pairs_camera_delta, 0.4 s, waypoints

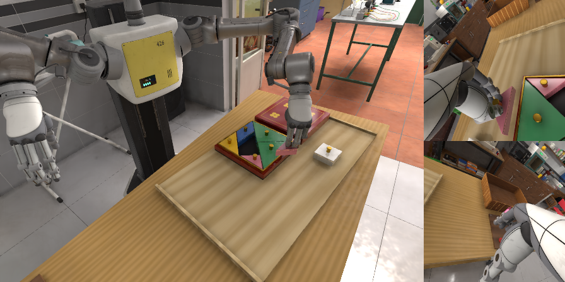R -368 43 561, 5 77 63, 36 58 -73, 104, tips 9 -10 133, 25 112 135, 6 113 135, -11 113 131. L 253 1 768, 6 78 63, 10 -63 77, 5, tips 16 -38 134, 26 -60 136, 7 -58 135, -11 -45 62. Camera 609, -5 -78 -63

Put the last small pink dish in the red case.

R: position x=+0 y=+0 z=+0 index index_x=+0 index_y=+0 index_z=+0 middle middle_x=+0 middle_y=+0 middle_z=+0 | L: position x=-94 y=-51 z=+81 rotation rx=+0.0 ry=+0.2 rz=+1.0 grip=-5 thumb thumb_x=+1 thumb_y=-6 thumb_z=-2 index index_x=-1 index_y=+4 index_z=-1 middle middle_x=+0 middle_y=+2 middle_z=-1 ring ring_x=+0 ring_y=+0 ring_z=-1
